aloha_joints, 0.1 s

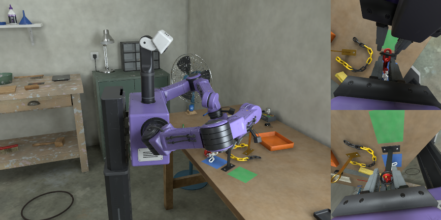R joints 125 51 62 112 111 77 79, 439 -105 940, -10 46 -88, -80 -57 -21, 36. L joints 106 21 90 116 -70 -90 -111, 413 -68 940, 35 -25 -90, -80 -59 -14, 20. Torso joints 637. Base. Camera -5 -1242 1536, 10 93 -34, 99 -11 -1
[1.855, 0.359, 1.564, 2.020, -1.215, -1.572, -1.934, 0.21, 2.179, 0.895, 1.087, 1.962, 1.929, 1.336, 1.372, 0.38, 0.637, 0.000, 0.000, 0.000]

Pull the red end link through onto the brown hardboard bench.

[1.853, 0.354, 1.564, 2.014, -1.218, -1.571, -1.936, 0.00, 2.180, 0.897, 1.087, 1.967, 1.929, 1.334, 1.376, 0.38, 0.637, 0.000, 0.000, 0.000]
